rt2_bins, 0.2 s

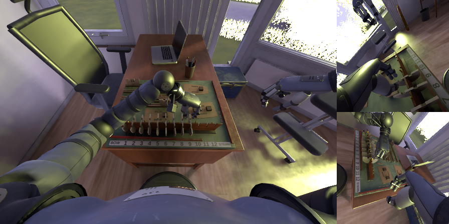R 383 -369 251, 0 1 -100, 65 76 0, 20, tips 15 29 125, 24 64 125, 6 64 125, -10 40 66, -21 39 60. L 426 -102 123, -4 -7 -100, -6 100 -6, 15, tips 15 -32 125, 24 -62 126, 7 -62 125, -10 -40 59, -22 -40 53. Base. Head 0 54. Camera 133 0 567, 58 0 -82, 0 -100 0

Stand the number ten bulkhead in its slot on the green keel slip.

0 128 128 128 128 128 128 202 128 128 128 128 128 128 128 128 128 128 128 128 128 128 128 141 141 136 129 126 166 213 128 128 128 128 128 128 128 128 128 128 127 129 128 129 130 128 128 128 128 128
